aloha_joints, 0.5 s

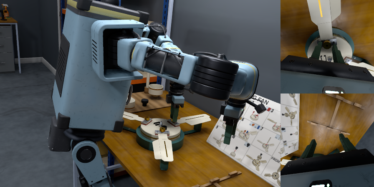R joints 103 73 -107 115 -96 77 -88, 381 -379 205, 0 0 -100, -76 -65 0, 74. L joints 98 8 -119 99 83 -62 -98, 360 4 107, 0 0 -100, -19 -98 0, 33. Torso joints 506. Base. Camera -259 -1112 668, 34 88 -34, 94 -34 6
[1.718, 0.144, -2.071, 1.736, 1.447, -1.084, -1.702, 0.30, 1.796, 1.267, -1.862, 2.010, -1.669, 1.340, -1.530, 0.67, 0.506, 0.000, 0.000, 0.000]

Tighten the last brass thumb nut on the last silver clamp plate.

[1.731, 0.140, -2.083, 1.735, 1.462, -1.072, -2.077, 0.10, 1.797, 1.268, -1.861, 2.010, -1.669, 1.340, -1.530, 0.67, 0.506, 0.000, 0.000, 0.000]
